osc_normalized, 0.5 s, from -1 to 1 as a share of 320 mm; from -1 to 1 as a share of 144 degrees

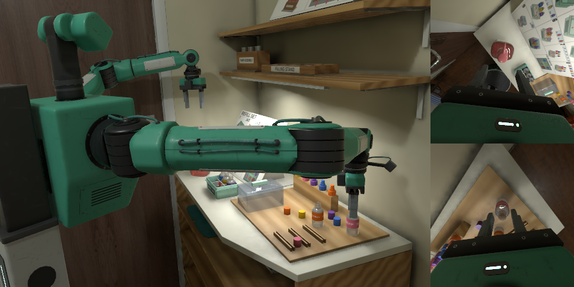R 603 -529 883, -1 0 -100, -88 -48 1, 40. L 699 251 1129, 1 0 -100, 33 -94 1, 64. Base. Camera -316 -936 1347, 67 70 -25, 71 -70 -6

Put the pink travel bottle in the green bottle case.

[0.000, 0.002, -0.001, 0.000, 0.000, 0.000, 0.77, 0.000, 0.000, 0.000, 0.000, 0.000, 0.000, -0.16, 0.000, 0.000, 0.000]
